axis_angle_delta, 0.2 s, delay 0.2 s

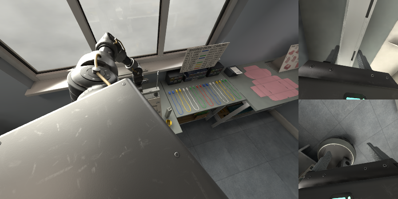R 59 -401 653, 0 0 -100, -71 -71 0, 110. L 347 581 846, 0 0 -100, -34 -94 0, 54. Base. Head 55 57. Camera 90 57 1608, 32 45 -83, 82 -58 0

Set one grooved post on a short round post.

right position: 0.0 0.0 0.0
left position: 0.0 0.0 2.5; rotation: 0.38 -0.89 -0.25 0.1
base: 0.0 0.0 0.0
